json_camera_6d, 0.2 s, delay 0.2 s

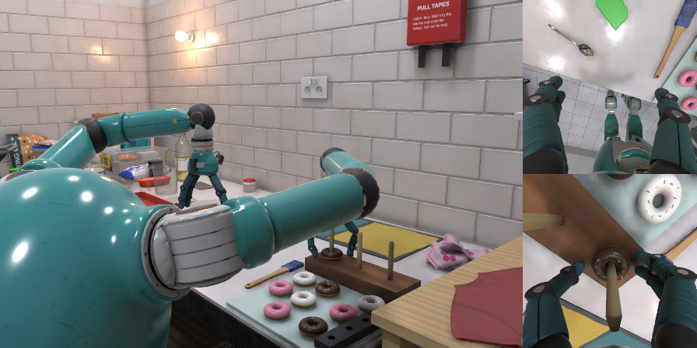R 185 199 1177, 1 98 20, -100 -1 8, 72, tips 0 -45 145, 12 44 146, -12 44 146. L -150 86 1200, 2 98 19, 82 9 -56, 126, tips 0 75 145, 12 -74 147, -12 -74 147. Base. Camera 1246, -2 -98 -19
{"right": {"position": [0.185, 0.199, 1.177], "rotation": [-0.078, 0.199, -0.977, -0.997, -0.009, 0.078], "gripper": 0.072, "thumb": [0.000, -0.045, 0.145], "index": [0.012, 0.044, 0.146], "middle": [-0.012, 0.044, 0.146]}, "left": {"position": [-0.150, 0.086, 1.200], "rotation": [0.568, -0.163, 0.807, 0.823, 0.092, -0.560], "gripper": 0.126, "thumb": [0.000, 0.075, 0.145], "index": [0.012, -0.074, 0.147], "middle": [-0.012, -0.074, 0.147]}, "base": [0.000, 0.000, 0.000]}

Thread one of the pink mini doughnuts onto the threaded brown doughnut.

{"right": {"position": [0.184, 0.175, 1.173], "rotation": [-0.079, 0.200, -0.977, -0.997, -0.009, 0.078], "gripper": 0.073, "thumb": [0.000, -0.046, 0.145], "index": [0.012, 0.044, 0.146], "middle": [-0.012, 0.045, 0.146]}, "left": {"position": [-0.150, 0.086, 1.200], "rotation": [0.568, -0.163, 0.807, 0.823, 0.092, -0.560], "gripper": 0.126, "thumb": [0.000, 0.075, 0.145], "index": [0.012, -0.074, 0.147], "middle": [-0.012, -0.074, 0.147]}, "base": [0.000, 0.000, 0.000]}
